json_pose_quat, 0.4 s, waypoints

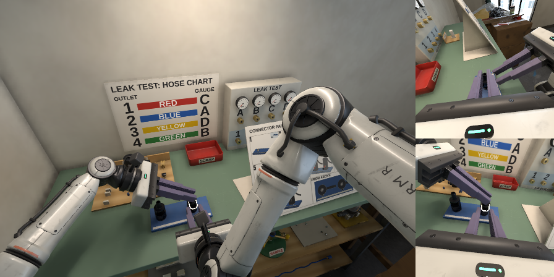R 507 -64 58, 89 4 -46, 4 -100 -1, 24. L 549 -61 83, -6 -86 -51, -100 7 0, 12. Base. Camera 156 -20 558, 80 -19 -56, -23 -97 0
{"right": {"position": [0.507, -0.064, 0.058], "rotation": [0.014, -0.855, -0.017, -0.518], "gripper": 0.024}, "left": {"position": [0.549, -0.061, 0.083], "rotation": [0.360, 0.593, -0.637, 0.336], "gripper": 0.012}, "base": [0.000, 0.000, 0.000]}

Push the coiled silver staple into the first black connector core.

{"right": {"position": [0.497, -0.065, 0.055], "rotation": [0.012, -0.855, -0.013, -0.518], "gripper": 0.018}, "left": {"rotation": [0.361, 0.593, -0.637, 0.335], "gripper": 0.008}}
